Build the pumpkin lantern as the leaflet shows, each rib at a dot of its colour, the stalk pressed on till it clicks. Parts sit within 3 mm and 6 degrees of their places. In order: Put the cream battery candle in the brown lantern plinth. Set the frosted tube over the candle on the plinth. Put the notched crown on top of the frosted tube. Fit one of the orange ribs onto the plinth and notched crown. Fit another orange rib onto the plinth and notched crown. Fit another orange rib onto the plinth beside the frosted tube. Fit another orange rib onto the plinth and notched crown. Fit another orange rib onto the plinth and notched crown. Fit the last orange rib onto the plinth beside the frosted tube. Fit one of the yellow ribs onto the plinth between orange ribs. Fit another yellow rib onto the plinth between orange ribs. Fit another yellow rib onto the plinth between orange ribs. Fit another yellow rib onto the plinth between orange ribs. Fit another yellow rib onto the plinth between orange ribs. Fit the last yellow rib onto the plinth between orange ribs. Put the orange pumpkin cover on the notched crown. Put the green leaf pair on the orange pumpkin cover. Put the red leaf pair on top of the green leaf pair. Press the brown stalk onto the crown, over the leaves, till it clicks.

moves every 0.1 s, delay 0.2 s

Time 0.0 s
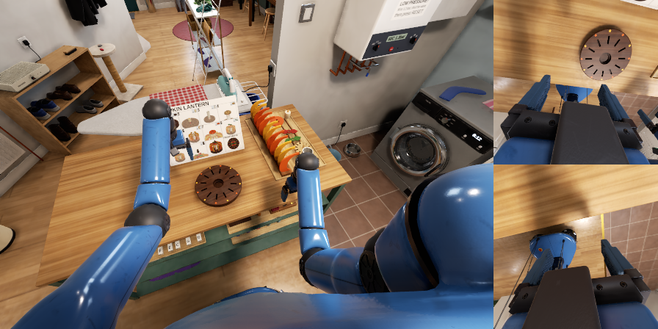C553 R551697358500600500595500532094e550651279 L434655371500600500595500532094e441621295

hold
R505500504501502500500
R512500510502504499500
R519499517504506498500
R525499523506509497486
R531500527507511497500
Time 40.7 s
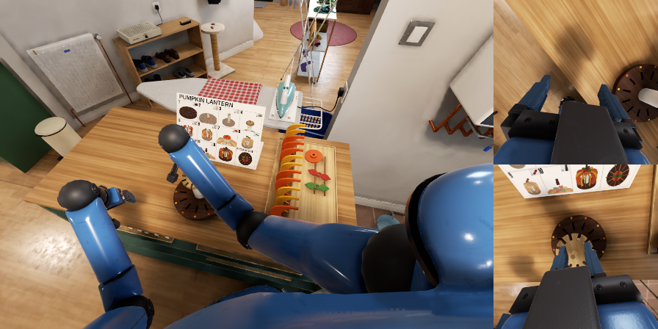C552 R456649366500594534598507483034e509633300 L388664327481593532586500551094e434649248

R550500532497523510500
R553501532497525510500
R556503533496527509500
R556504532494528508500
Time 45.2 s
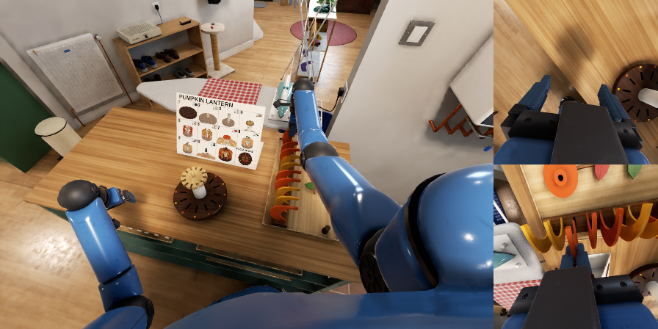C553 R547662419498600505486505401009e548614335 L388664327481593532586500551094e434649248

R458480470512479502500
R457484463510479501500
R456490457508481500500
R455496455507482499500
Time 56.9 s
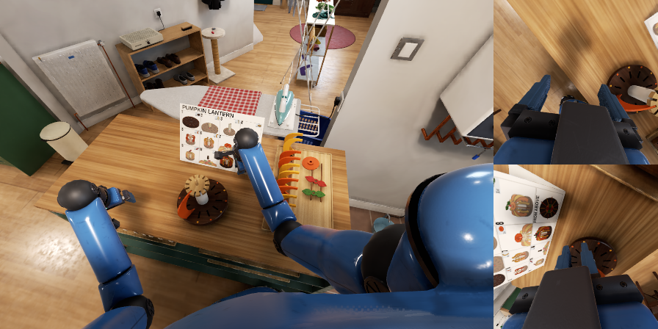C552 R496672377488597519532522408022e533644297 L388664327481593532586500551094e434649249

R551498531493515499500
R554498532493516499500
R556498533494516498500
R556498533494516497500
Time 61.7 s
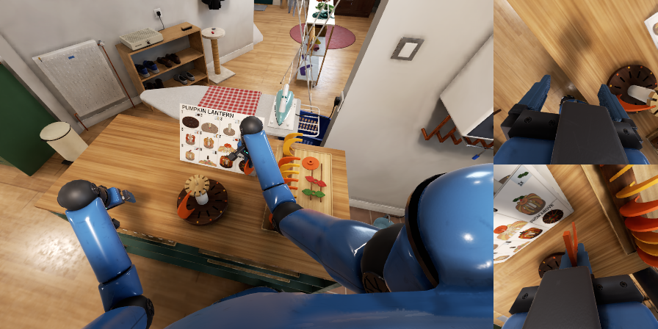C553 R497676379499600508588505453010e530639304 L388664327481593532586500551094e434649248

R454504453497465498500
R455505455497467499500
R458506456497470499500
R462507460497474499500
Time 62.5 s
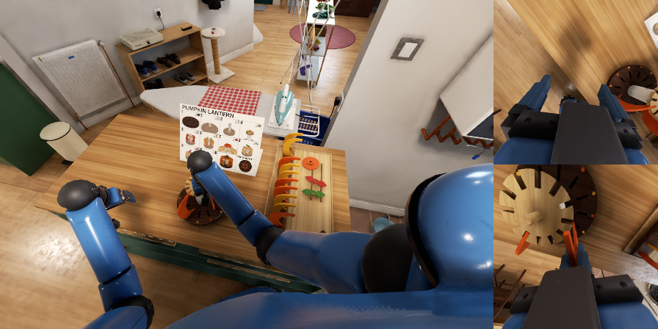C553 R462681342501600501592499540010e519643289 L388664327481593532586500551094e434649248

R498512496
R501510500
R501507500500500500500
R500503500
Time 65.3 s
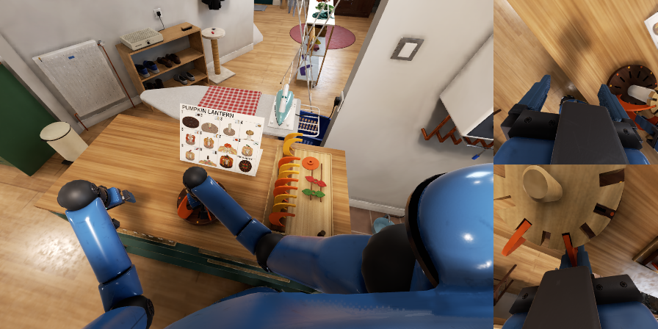C552 R460693338500600500589500546015e520644286 L388664327481593532586500551094e434649249

R501498498
R503495494
R505493489
R508492484
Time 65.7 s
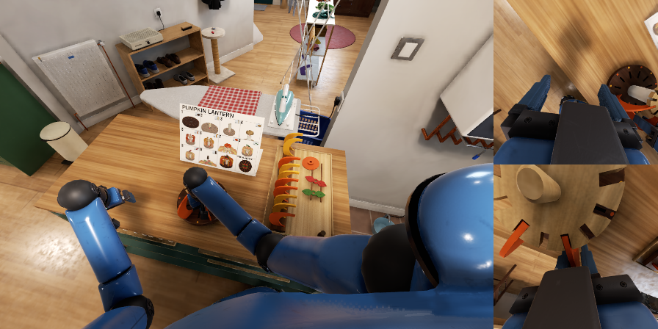C553 R460693337500600500589500546022e521644285 L388664327481593532586500551094e434649248

R510491479
R512490476
R518489481500504500500
R526489493501510501500
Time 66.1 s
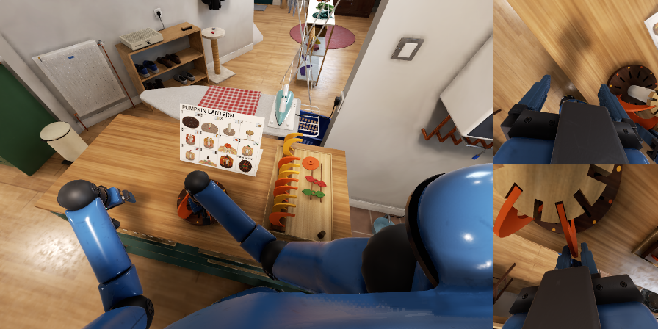C553 R464689330500600500589500546022e526648279 L388664327481593532586500551094e434649248

R534490508502517502500
R540491521503524502500
R544491531503530503500
R547491538502534503500
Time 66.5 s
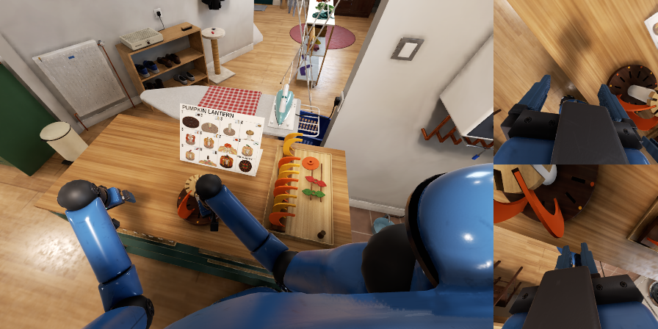C552 R477685330498600503596501528022e534650276 L388664327481593532586500551094e434649249

R548491542501537503500
R548491544501540503500
R547491546500542503500
R546491547499543503500
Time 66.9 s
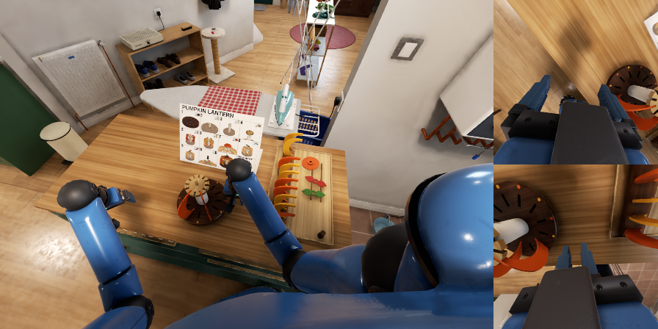C553 R497681347495600507596506474022e539650280 L388664327481593532586500551094e434649248

R545491547499543502500
R545492548498542501500
R545492548497541501500
R545491548496539501500
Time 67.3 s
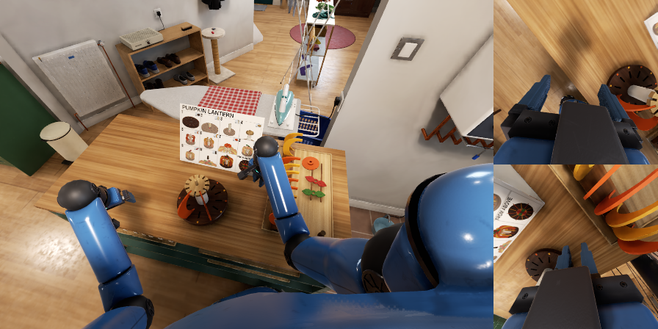C553 R517677368496600508560509421022e541646294 L388664327481593532586500551094e434649248

R543492546496536500500
R540493543497532499500
R535496537497527499500
R528500530498521499500
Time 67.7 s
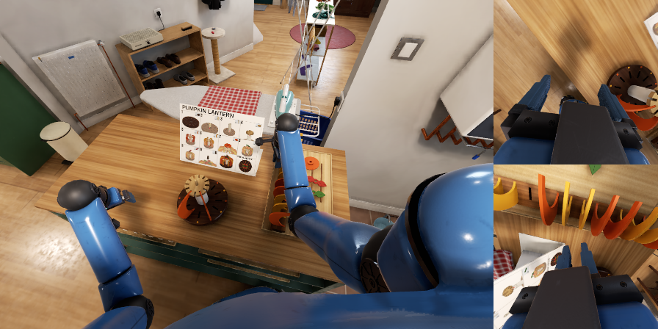C553 R536674389498600503507503400022e545636313 L388664327481593532586500551094e434649248

R518504521499514498500
R507509510
R501511502
R499508499
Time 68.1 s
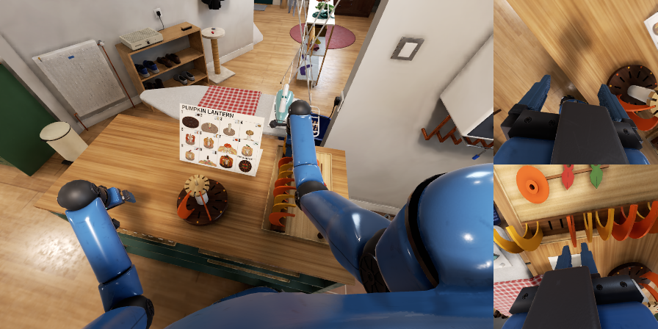C553 R546675400500600500479500402022e548629321 L388664327481593532586500551094e434649248

R499504500
R500502500
hold
hold
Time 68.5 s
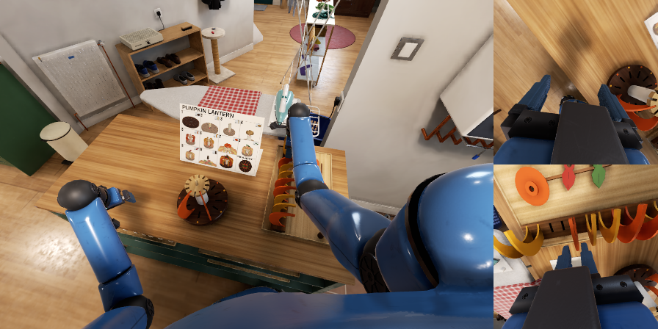C552 R547678400501600500479500402022e548630321 L388664327481593532586500551094e434649248

hold
R499505500500500501500
R499512500
R500521499
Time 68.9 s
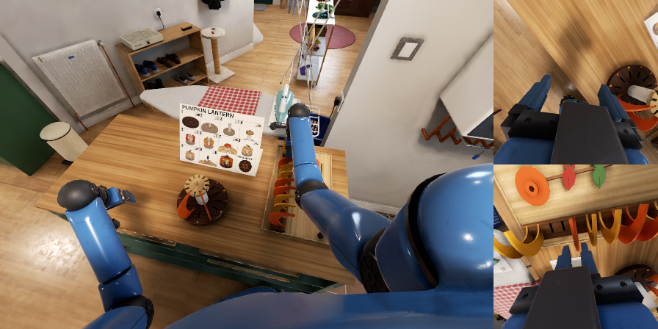C553 R546679400500600500480500402022e548630321 L388664327481593532586500551094e434649248

R500528499
R500528499
R500524499
R500516500
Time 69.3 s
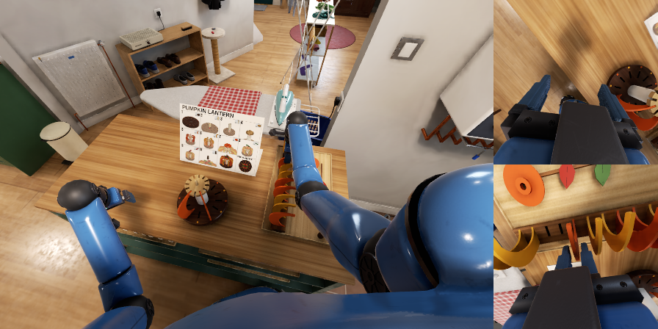C553 R546690400500600500480500402022e548630320 L388664327481593532586500551094e434649248

R500508500500500500478
R500503500
hold
hold
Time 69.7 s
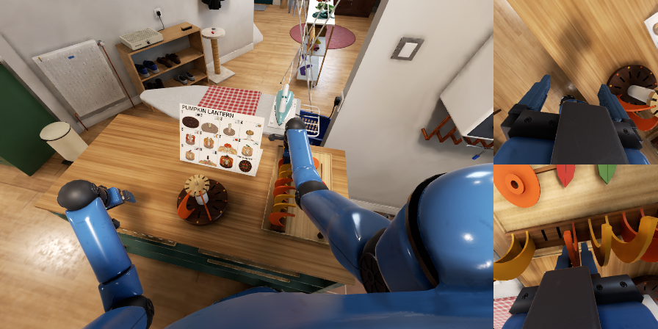C553 R546695400500600500480499402022e548630321 L388664327481593532586500551094e434649248

hold
hold
R500499500
R500496500
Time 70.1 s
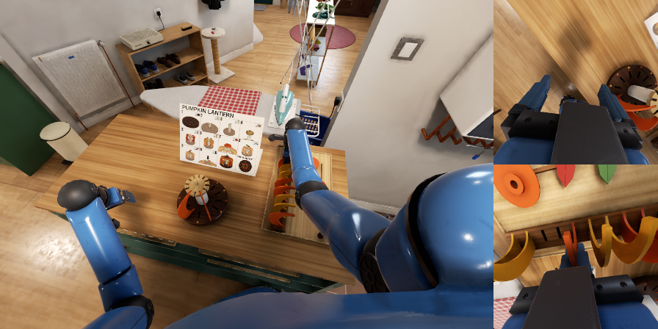C553 R546695400500600500480500402010e548630321 L388664327481593532586500551094e434649248

R500492500
R500488499
R500485499
R500482500
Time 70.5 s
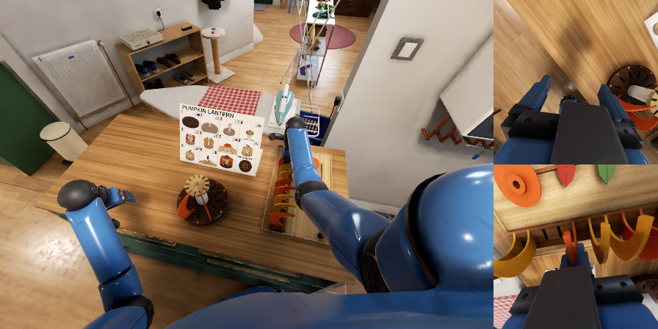C553 R546692400500600500480500402010e548630320 L388664327481593532586500551094e434649248

R499480500500499500500
R493480498501492501500
R487483496501483501500
R480486494501475500500
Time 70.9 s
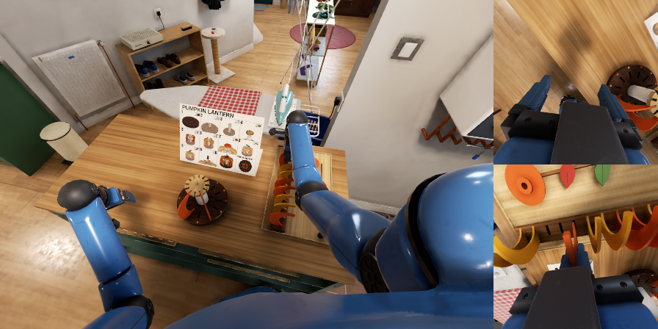C553 R545684400499600501485501401010e548631319 L388664327481593532586500551094e434649248

R475487492501468500500
R471489489501463499500
R467491486501459499500
R464493483501456499500
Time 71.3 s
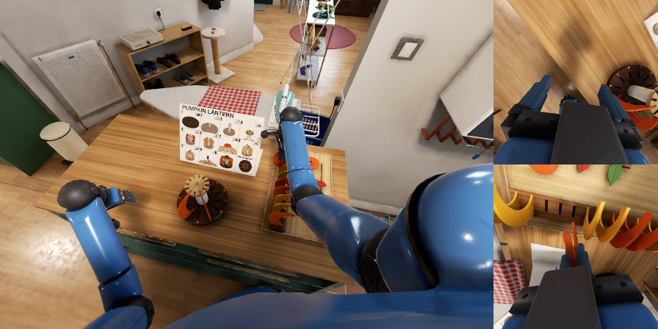C553 R535678396499600502531502405010e544633316 L388664327481593532586500551094e434649248

R463495481500454500500
R462496479500453499500
R460497478500453499500
R459498476499453499500
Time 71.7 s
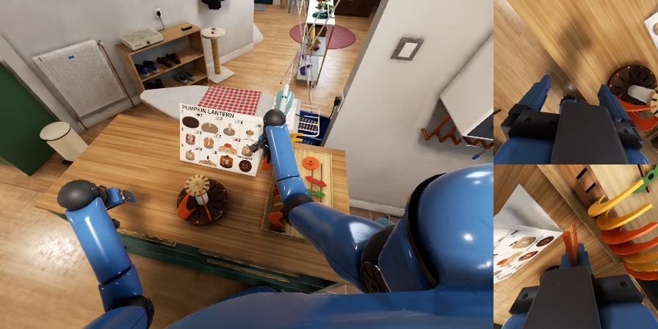C553 R518676388499600503585502448010e537637311 L388664327481593532586500551094e434649248

R459499476499452499500
R460501476500452499500
R461502476500453500500
R462502476499453500500
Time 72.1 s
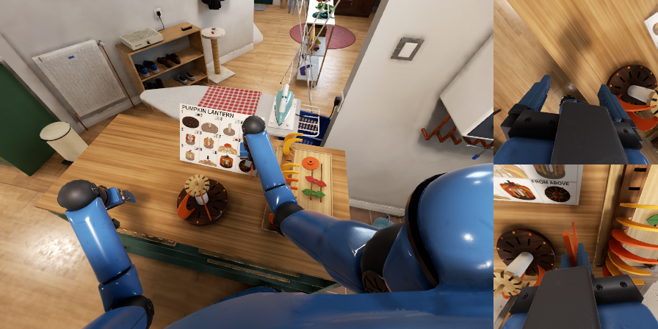C553 R500675377499600502598500519010e531639305 L388664327481593532586500551094e434649248

R463503477499453499500
R466505478500456499500
R469506480500458500500
R472507482499462500500
